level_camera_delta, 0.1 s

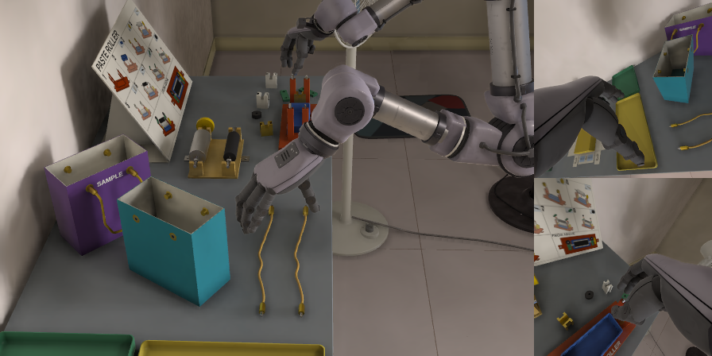R 33 887 1776, -27 96 -11, -42 -2 91, 31, tips 15 24 124, 22 69 126, 5 70 125, -11 40 65, -27 38 59. L -5 754 988, 0 100 0, 98 0 20, 96, tips 15 12 123, 26 -105 124, 5 -106 125, -16 -106 122, -40 -102 103. Base. Camera 1041, -2 57 82, 100 3 0

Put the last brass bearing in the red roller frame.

R494500493500482500500t500500500i500500499m500500500r500500500l500500500 L500500500 B500500500
